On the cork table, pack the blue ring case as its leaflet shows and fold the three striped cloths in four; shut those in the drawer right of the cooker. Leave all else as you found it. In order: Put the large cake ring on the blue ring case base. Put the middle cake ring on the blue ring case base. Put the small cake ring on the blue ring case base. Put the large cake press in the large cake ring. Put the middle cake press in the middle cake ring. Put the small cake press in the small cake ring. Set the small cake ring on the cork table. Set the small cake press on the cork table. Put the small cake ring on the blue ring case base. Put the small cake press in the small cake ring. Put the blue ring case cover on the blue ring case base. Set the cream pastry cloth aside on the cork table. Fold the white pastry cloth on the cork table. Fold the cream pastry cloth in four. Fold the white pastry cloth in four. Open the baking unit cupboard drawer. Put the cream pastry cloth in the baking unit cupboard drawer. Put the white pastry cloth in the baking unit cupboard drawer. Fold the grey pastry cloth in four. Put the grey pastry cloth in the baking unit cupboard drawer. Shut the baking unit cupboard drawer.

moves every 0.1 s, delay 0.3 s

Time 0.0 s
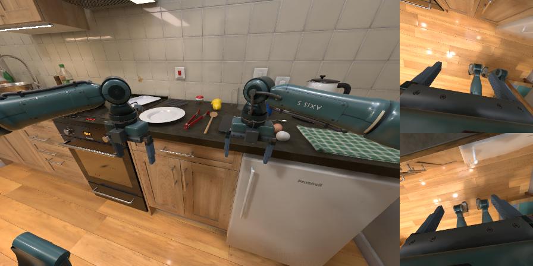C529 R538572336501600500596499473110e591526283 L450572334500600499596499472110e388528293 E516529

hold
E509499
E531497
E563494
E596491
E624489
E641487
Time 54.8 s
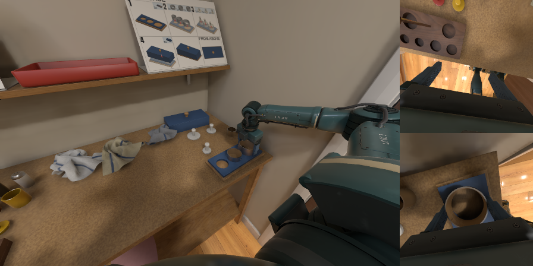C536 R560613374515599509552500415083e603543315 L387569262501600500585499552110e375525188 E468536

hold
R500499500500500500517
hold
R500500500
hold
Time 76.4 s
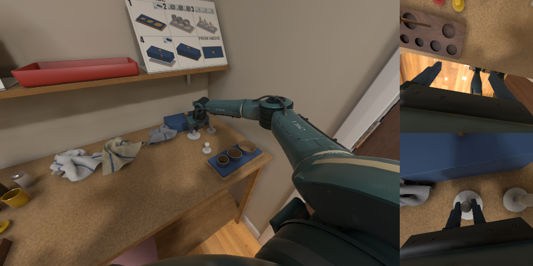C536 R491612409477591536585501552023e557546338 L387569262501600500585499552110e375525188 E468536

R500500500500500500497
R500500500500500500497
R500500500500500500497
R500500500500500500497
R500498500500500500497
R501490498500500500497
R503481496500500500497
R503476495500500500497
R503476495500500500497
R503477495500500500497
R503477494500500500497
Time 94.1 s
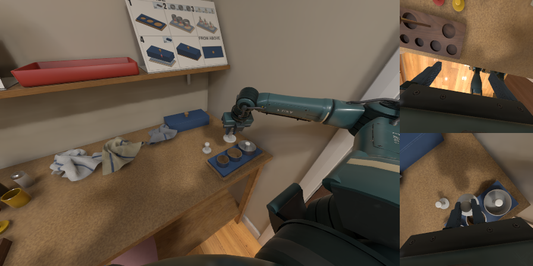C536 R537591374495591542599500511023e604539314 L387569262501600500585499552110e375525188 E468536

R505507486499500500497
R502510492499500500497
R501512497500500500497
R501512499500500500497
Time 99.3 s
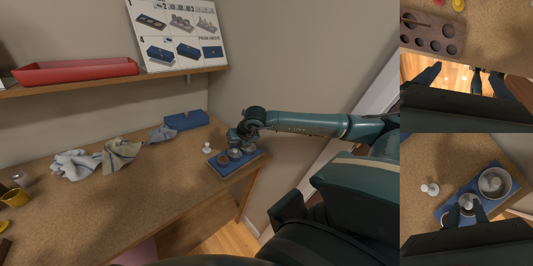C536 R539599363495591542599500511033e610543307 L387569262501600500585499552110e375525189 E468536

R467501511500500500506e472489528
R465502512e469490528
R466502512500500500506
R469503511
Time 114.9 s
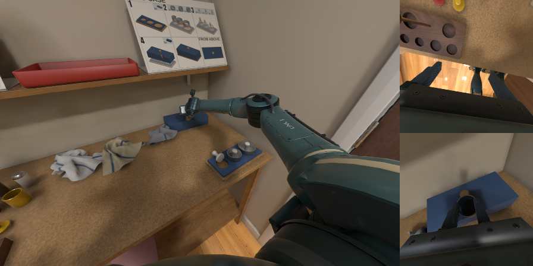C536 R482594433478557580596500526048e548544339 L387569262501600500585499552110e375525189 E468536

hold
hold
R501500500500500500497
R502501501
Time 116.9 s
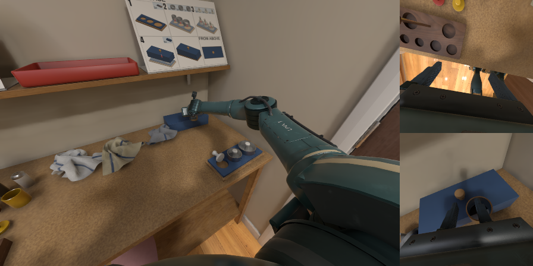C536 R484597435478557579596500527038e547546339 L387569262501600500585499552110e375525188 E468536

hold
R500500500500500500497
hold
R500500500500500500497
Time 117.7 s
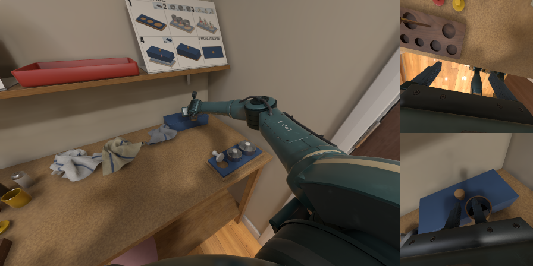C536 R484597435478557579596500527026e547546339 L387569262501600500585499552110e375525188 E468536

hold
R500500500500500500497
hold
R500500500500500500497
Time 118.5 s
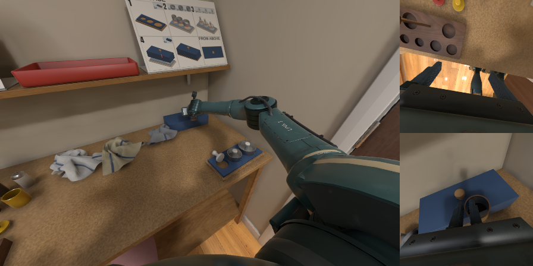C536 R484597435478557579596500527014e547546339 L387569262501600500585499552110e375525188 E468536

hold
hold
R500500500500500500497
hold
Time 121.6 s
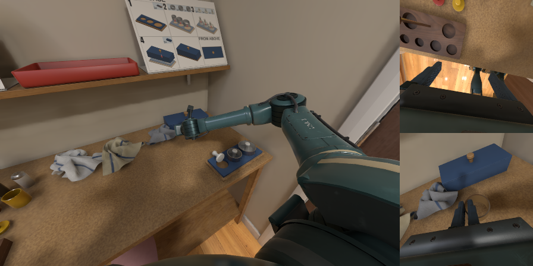C536 R480598390478557579596500526008e563543337 L387570262501600500585499552110e375525188 E468536

R489506474e488502502
R489507476e487501502
R491508480
R494509486
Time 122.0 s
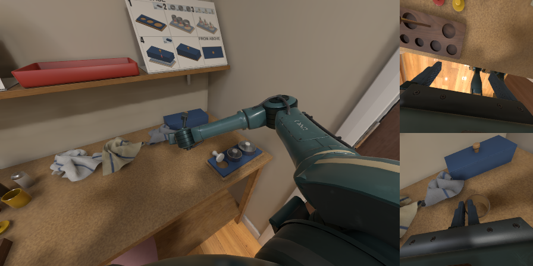C536 R475601380478557579596500527008e560545338 L387570262501600500585499552110e375525188 E468536

R496510491
R498511496
R499511499
R500511500
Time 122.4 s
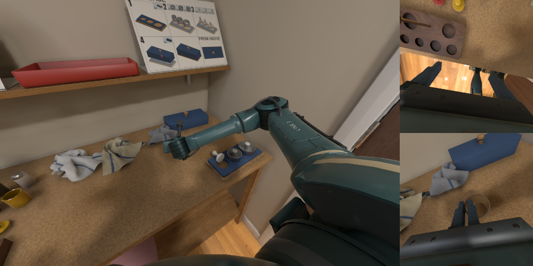C536 R472604373478557579596500527008e555546338 L387570262501600500585499552110e375525188 E468536

R500509500
R500506500
R500503500
hold
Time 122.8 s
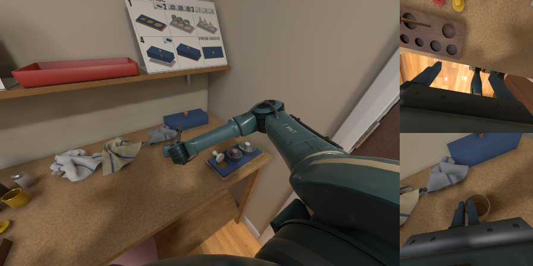C536 R472609372478557579596500527008e553549338 L387570262501600500585499552110e375525188 E468536

hold
R500500500
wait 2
R500502500
R500504500
R500505500
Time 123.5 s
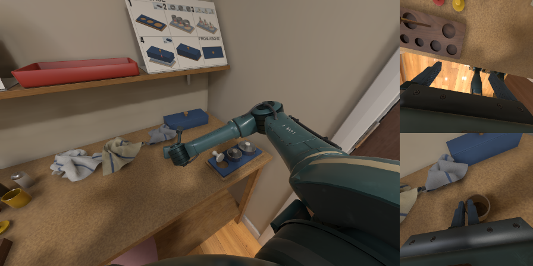C536 R472610372478557579596500527008e553550338 L387570262501600500585499552110e375525188 E468536

R500504500
R500504500
R500504500
hold
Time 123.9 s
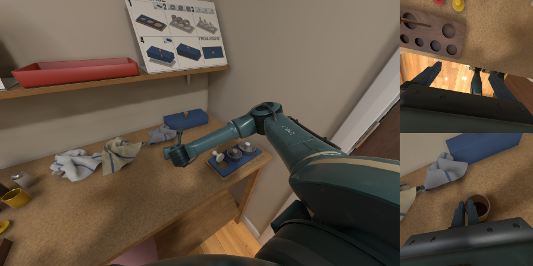C536 R472612372478557579596500527008e553550338 L387570262501600500585499552110e375525188 E468536

hold
R500500500
hold
R500500500499500500524
hold
R500500500500500500500
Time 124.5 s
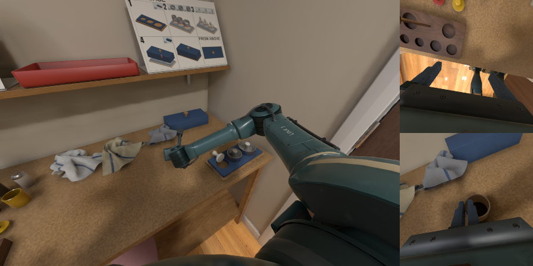C536 R472613372478557579596500527008e553551338 L387570262501600500585499552110e375525188 E468536

hold
R500500500
hold
hold
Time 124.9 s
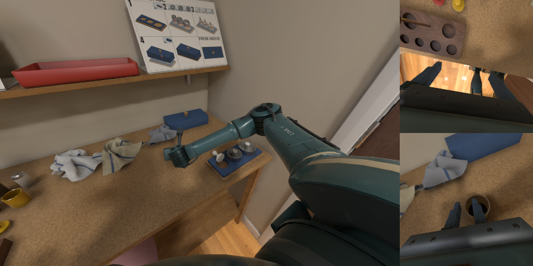C536 R472613372478558579596500527032e553551338 L387570262501600500585499552110e375525188 E468536

hold
R500494500
R500488500
R500484500
R500485500
R500485500
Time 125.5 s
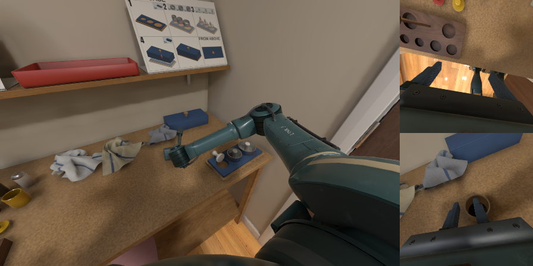C536 R472612372478558579596500527032e553550338 L387570262501600500585499552110e375525188 E468536

R500485500
R500487500
R500489500
R500492500
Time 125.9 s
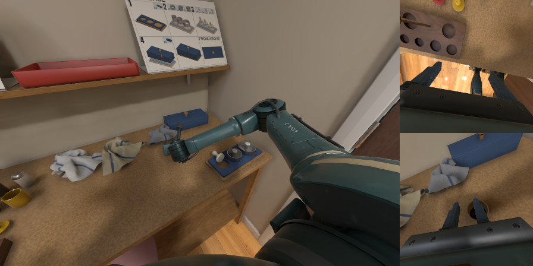C536 R472605372478558579596500527032e554547338 L387570262501600500585499552110e375525188 E468536

R500495500
hold
R500499500
hold
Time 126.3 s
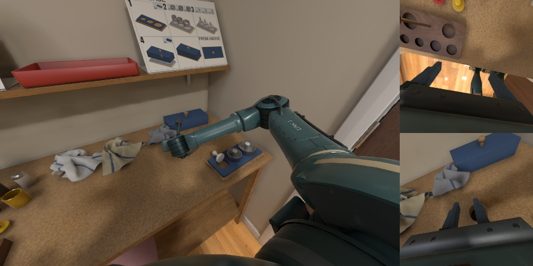C536 R472601372478558579596500527032e555545339 L387570262501600500585499552110e375525188 E468536

hold
R505497501494499498503
R510493501488497496505
R512490500485497496500
R512491499485497496503
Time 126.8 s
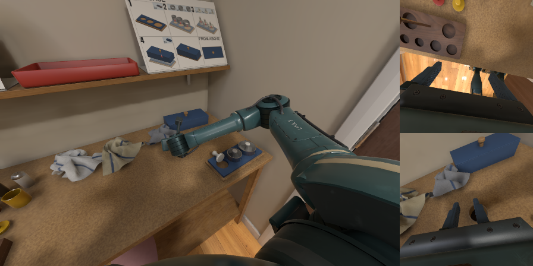C536 R472600372478558578596500527033e555545338 L387570262501600500585499552110e375525188 E468536

R513493499485497495500
R514495499485497495500
R514498499485497494500
R515501499485497493503
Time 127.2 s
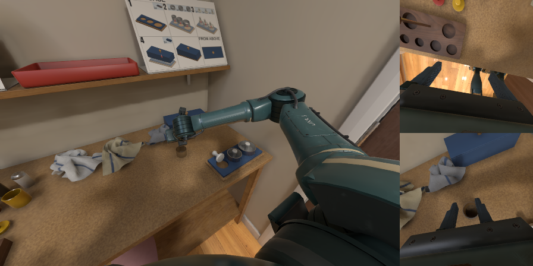C536 R478596372480577561595500531040e563539337 L387570262501600500585499552110e375525188 E468536

R515503499485497493500
R516505498485497493500
R517506498485497492500
R517506498485497492503
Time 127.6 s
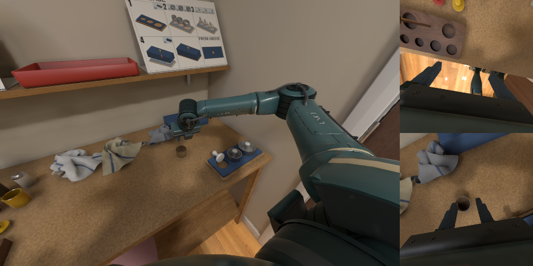C536 R483596372485589544594499535043e566536336 L387570262501600500585499552110e375525188 E468536

R517506498485498492500
R517505498484498492500
R517505498484497492500
R517505498485497493503
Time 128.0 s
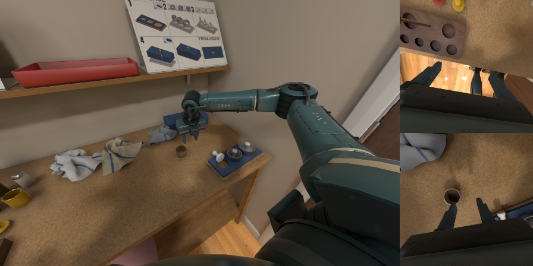C536 R491599371495598520592497540046e566536336 L387570262501600500585499552110e375525188 E468536

R517504498486497493500e491499502
R518503498485497492500
R517503498485497492500
R518504498485498492503
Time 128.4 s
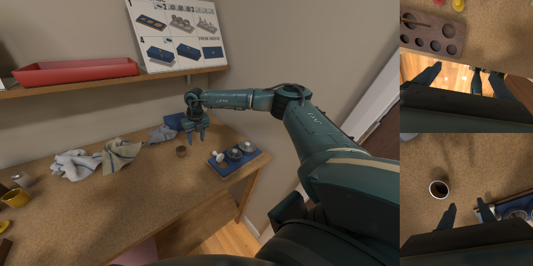C536 R499601370505600497589497545049e563537337 L387569262501600500585499552110e375525188 E468536

R518503499485497492500
R517503499485497492500
R517503498485497492500
R517503498485497493503
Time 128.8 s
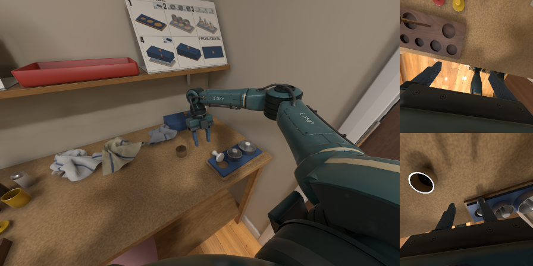C536 R505601369516596478587497548052e559538338 L387569262501600500585499552110e375525188 E468536

R516503498485497493500
R515504498486498493500
R511506497491499495500
R507508497
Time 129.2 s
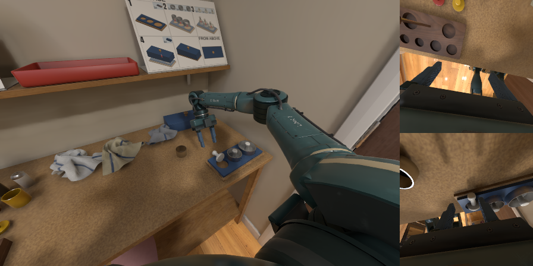C536 R513602368527587458585499553055e552541339 L387569262501600500585499552110e375525188 E468536

R505508497
R503508497
R501506498
R500504498
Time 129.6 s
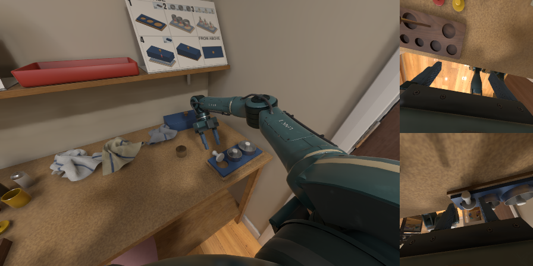C536 R517605367532580449584500554055e547545339 L387569262501600500585499552110e375525188 E468536

R500502499
hold
hold
R500500500
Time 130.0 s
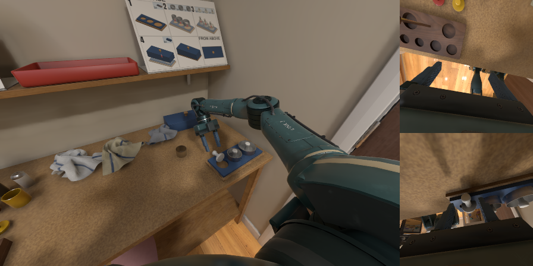C536 R517607366532580449584500554055e548546339 L387569262501600500585499552110e375525188 E468536

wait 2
R501504498
R502508496
R503510495
R503509496
R503509496
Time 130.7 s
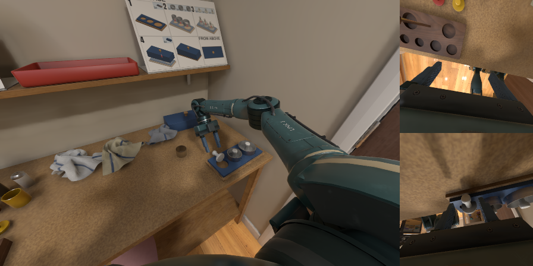C536 R518609365532580449584500554055e549546339 L387569262501600500585499552110e375525188 E468536

R503509495
R502506497
hold
hold
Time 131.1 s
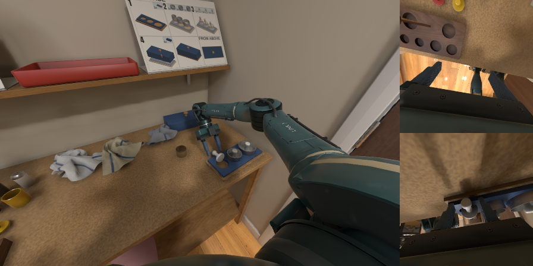C536 R519613363532580449584500554055e552548339 L387569262501600500585499552110e375525188 E468536

hold
R500500500500500500497
hold
R500500500500500500497
R500500500500500500497
R500500500500500500497
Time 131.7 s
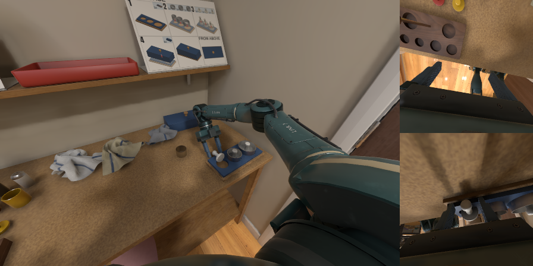C536 R519614363532580449584500554054e552548339 L387569262501600500585499552110e375525188 E468536

R500500500500500500497
R500500500500500500497
R500500500500500500497
R500500500500500500497
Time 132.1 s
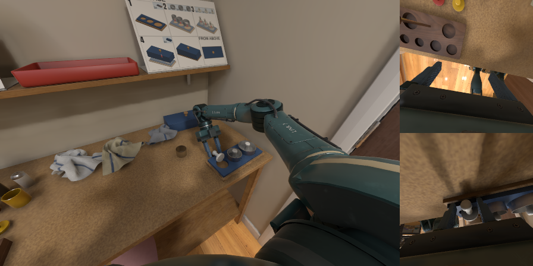C536 R519614363532580449584500554046e552548339 L387569262501600500585499552110e375525188 E468536

R500500500500500500497
R500500500500500500497
R500500500500500500497
R500500500500500500497
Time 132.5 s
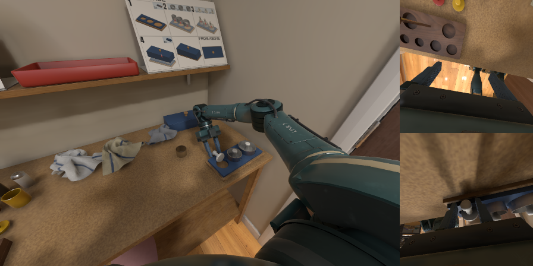C536 R519614363532580449584500554042e552548339 L387569262501600500585499552110e375525188 E468536

R500500500500500500497
R500500500500500500497
R500500500500500500497
R500500500500500500497
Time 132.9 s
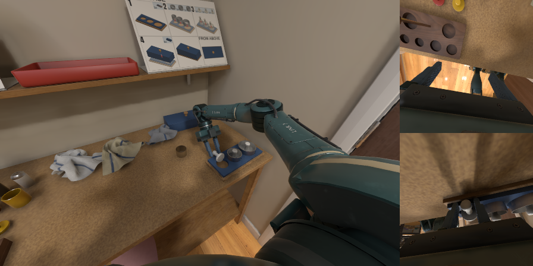C536 R519614363532580449584500554034e552548339 L387569262501600500585499552110e375525188 E468536

R500500500500500500497
R500500500500500500497
R500500500500500500497
R500500500500500500497
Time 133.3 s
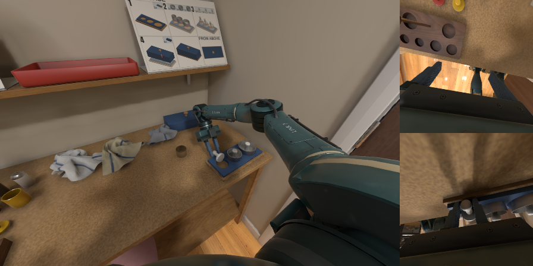C536 R519614363532580449584500554030e552548339 L387569262501600500585499552110e375525188 E468536

R500500500500500500497
R500500500500500500497
hold
R500500500500500500497
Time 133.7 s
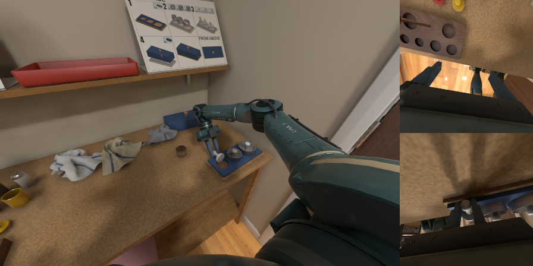C536 R519614363532580449584500554024e552548339 L387569262501600500585499552110e375525188 E468536

R500500500500500500497
R500500500500500500497
R500500500500500500497
R500500500500500500497
R500497500501500500497
R500491500501500501497
R500486500502500501497
R499484500502500501497
R499485501502500501497
R499486503502500501497
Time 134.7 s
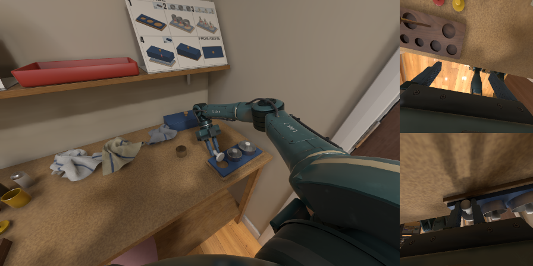C536 R519612363532580450584500554023e553547339 L387569262501600500585499552110e375525188 E468536

R497488505504500503497
R494490508509500506497
R492493511513500508497e515488498
R491493514514500509497e514488498
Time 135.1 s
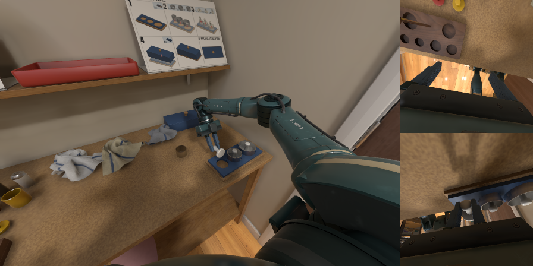C536 R519605364530583453584500554023e556543338 L387569262501600500585499552110e375525188 E468536

R490494515514500509497
R490495515514500509497
R490494515514500509497
R490493514513500509497
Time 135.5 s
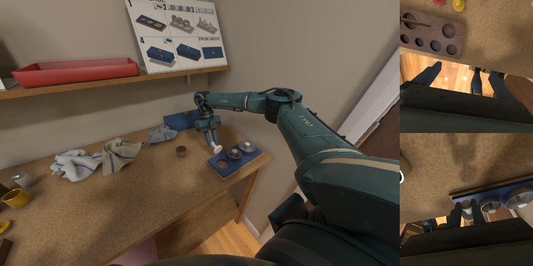C536 R516603368522592467584500554023e561540338 L387570262501600500585499552110e375525188 E468536

R490493514513501509497
R490493515514501509500
R490493515514500509500
R491493515514500509500
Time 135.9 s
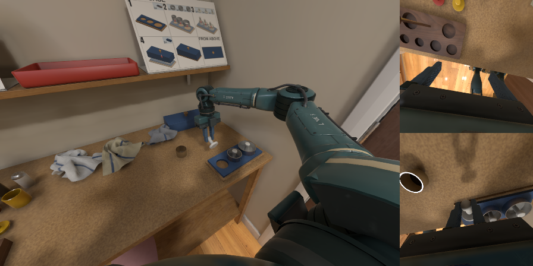C536 R511600374509599487584500554023e567538336 L387570262501600500585499552110e375525188 E468536

R491493515514500509497
R490494515514500509500
R490497515514500509497
R491500514513500509500
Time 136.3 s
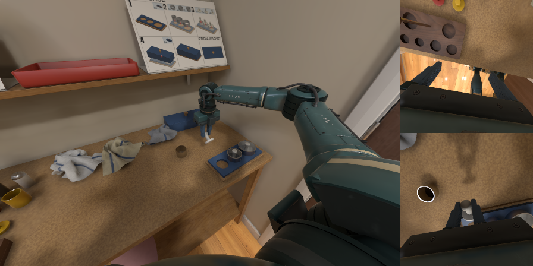C536 R507597382494599510584500554023e574537334 L387570262501600500585499552110e375525188 E468536

R492502514513501508500
R492503514513501508500
R492505514513500508500
R492505514512500508500
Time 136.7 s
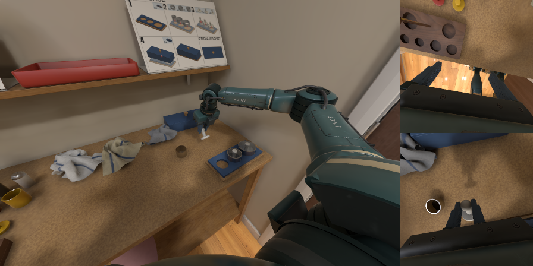C536 R503596387483595527584500554023e577538333 L387570262501600500585499552110e375525188 E468536

R492504513512500508497
R492503513513501508500e504504498
R492504513513501508500
R491503514513500508500
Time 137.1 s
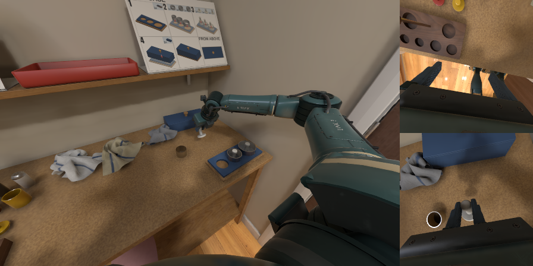C536 R500598393472585544585500553023e580541332 L387570262501600500585499552110e375525188 E468536

R492504514513500508500
R493503513513501508500
R493503512513501508500
R493503511513500508500
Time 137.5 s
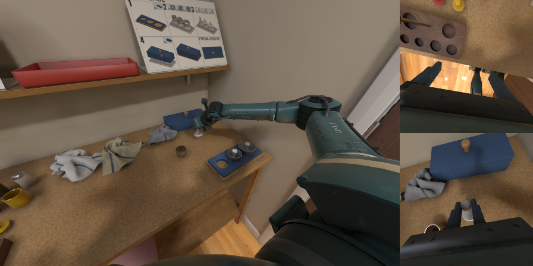C536 R496599399463572559585500553023e581544331 L387570262501600500585499552110e375525188 E468536

R495505508510500506497
R497508505505500503497
R498509503
R500511502
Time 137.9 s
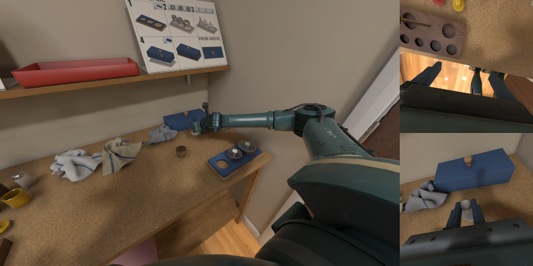C536 R493601404456555571585500552023e581550331 L387570262501600500585499552110e375525188 E468536

R500511500
R500510500
R500507500500500500497
R500505500
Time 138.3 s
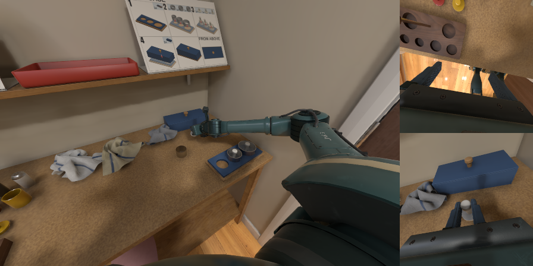C536 R492605406455550574585500552023e580553331 L387570262501600500585499552110e375525188 E468536

R500503500500500500497
R500501500500500500497
R500500500500500500497
R500500500500500500497
